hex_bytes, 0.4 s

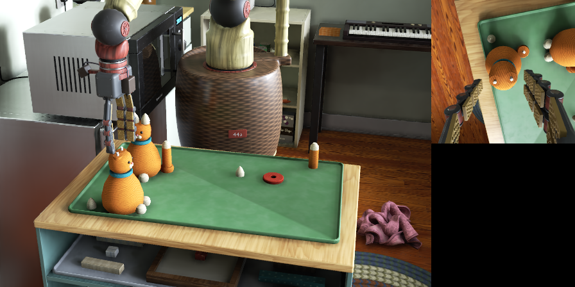R -234 615 1362, 0 100 0, 34 0 94, 70. Camera 1628, 0 42 91, 100 0 0

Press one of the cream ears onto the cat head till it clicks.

86D7D17377FE7FA7E2C13
